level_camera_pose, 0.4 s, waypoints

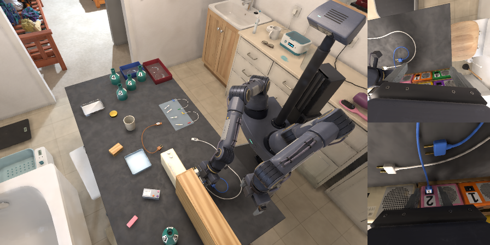R 110 1041 436, -49 82 -28, 50 0 -87, 45. L 303 873 311, 0 100 0, 26 0 -97, 110. Base. Camera 1093, 3 78 62, 100 -4 0
R527760359451582472550500413045 L576718328500600500526500403110 B500500500

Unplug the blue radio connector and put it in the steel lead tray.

R527762359450582471550500413045
